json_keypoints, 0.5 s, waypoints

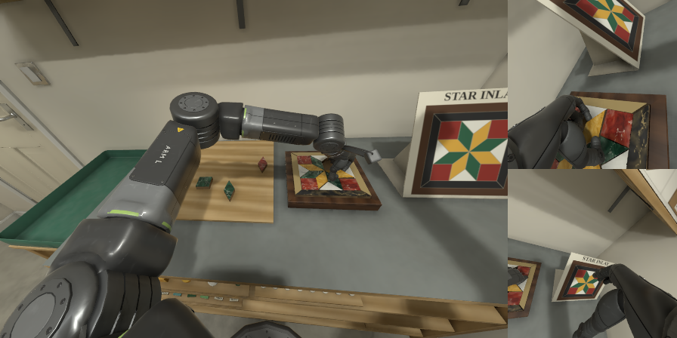R 599 -117 1229, 0 0 -100, 100 0 0, 96, tips 15 -12 123, 21 106 124, 4 106 125, -13 107 122, -28 104 102. L 614 88 878, 0 -1 -100, -96 27 0, 19, tips 17 -23 107, 18 -68 108, 7 -45 62, -10 -42 56, -22 -42 51. Base. Head 36 35. Camera 136 52 1291, 58 48 -66, 58 -81 -8
{"right": {"points": [599.8, -116.7, 1348.7, 541.3, -116.8, 1229.0, 657.3, -116.8, 1228.5], "thumb": [14.9, -12.1, 123.1], "index": [21.1, 105.6, 124.2], "middle": [3.9, 106.3, 125.3], "ring": [-12.5, 106.7, 121.6], "little": [-28.1, 104.4, 102.2]}, "left": {"points": [614.4, 88.3, 998.3, 595.3, 92.7, 878.3, 633.0, 82.3, 878.3], "thumb": [17.4, -22.8, 107.2], "index": [17.8, -68.4, 107.9], "middle": [6.5, -45.4, 62.4], "ring": [-10.2, -41.8, 56.1], "little": [-22.1, -42.1, 50.6]}, "base": [0.0, 0.0, 0.000], "head": [0.627, 0.610]}

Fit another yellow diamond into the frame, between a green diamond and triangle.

{"right": {"points": [600.3, -116.7, 1348.5, 541.6, -116.9, 1228.8, 657.6, -116.9, 1228.2], "thumb": [14.9, -12.0, 123.1]}, "left": {"points": [614.7, 88.3, 997.6, 592.1, 93.7, 877.6, 636.5, 81.5, 877.6], "thumb": [16.4, -18.2, 107.8], "index": [16.9, -73.1, 108.4], "middle": [6.6, -45.4, 62.3], "ring": [-10.6, -42.2, 56.0], "little": [-21.7, -42.1, 50.5]}, "base": [0.0, 0.1, 0.000]}
